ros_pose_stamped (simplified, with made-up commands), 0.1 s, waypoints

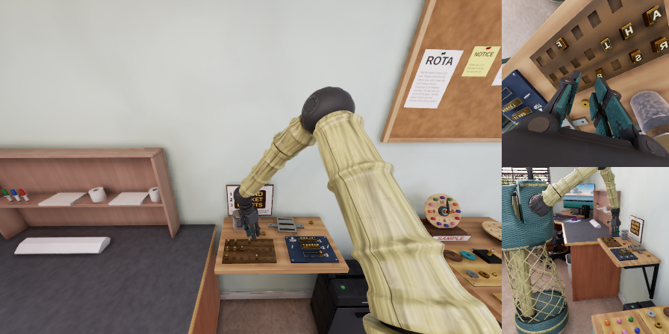R 742 -202 80, -6 -20 -98, 89 44 -14, 27. Base. Camera 139 -25 728, 88 -24 -41, -26 -96 0
pose: {position: {x: 0.7424, y: -0.2022, z: 0.0801}, orientation: {x: 0.521, y: 0.848, z: -0.099, w: 0.028}}
gripper: {position: 0.0268}
base: {forward: 0.0000, left: 0.0000, turn_left: 0.000}

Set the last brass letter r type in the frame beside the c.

pose: {position: {x: 0.7609, y: -0.1365, z: 0.0798}, orientation: {x: 0.703, y: 0.693, z: -0.139, w: 0.082}}
